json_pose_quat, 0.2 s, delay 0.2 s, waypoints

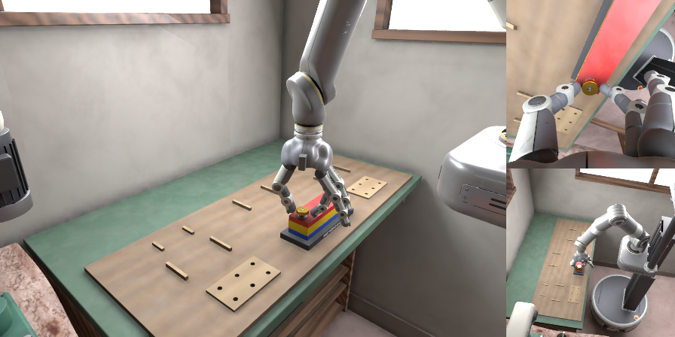R 438 135 105, 0 0 -100, -87 -49 0, 34, tips 0 -30 176, 30 100 174, 0 27 178, -30 100 174. Base. Camera -1 708 516, 67 -62 -40, -68 -73 0
{"arm": {"position": [0.438, 0.135, 0.105], "rotation": [0.001, 0.864, -0.503, -0.001], "gripper": 0.034, "thumb": [0.000, -0.030, 0.176], "index": [0.030, 0.100, 0.174], "middle": [0.000, 0.027, 0.178], "ring": [-0.030, 0.100, 0.174]}, "base": [0.000, 0.000, 0.000]}

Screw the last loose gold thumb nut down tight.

{"arm": {"rotation": [0.002, 0.965, -0.260, 0.000], "thumb": [0.000, -0.031, 0.176], "index": [0.030, 0.123, 0.158], "ring": [-0.030, 0.122, 0.159]}}
